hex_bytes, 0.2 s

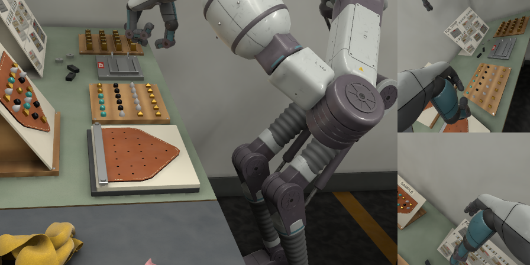R -387 157 1515, 0 100 0, -91 0 -41, 119, tips 21 -14 152, 30 130 154, 6 130 155. L -83 384 1279, 3 100 -2, 92 -4 -39, 10, tips 24 -36 133, 26 -77 135, 8 -55 93. Camera 1357, 3 42 91, 100 -8 0

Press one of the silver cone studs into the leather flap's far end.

80080080080080080000080080080080080080080080080089A72894C7F67EB91BF798027F27FF8067DF80980380E7FA
